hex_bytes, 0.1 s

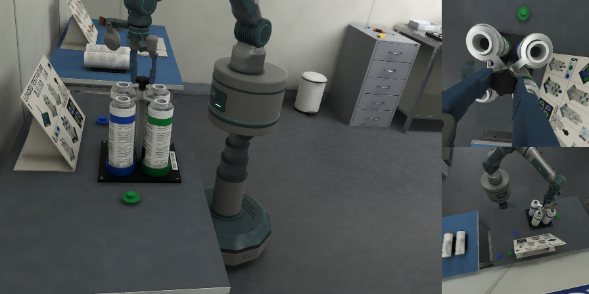R -207 504 1318, 0 100 -1, -100 0 -5, 42. Base. Camera 1584, 7 48 88, 99 -15 0

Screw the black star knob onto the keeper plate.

7DD7FE8008017F996FA45800800800
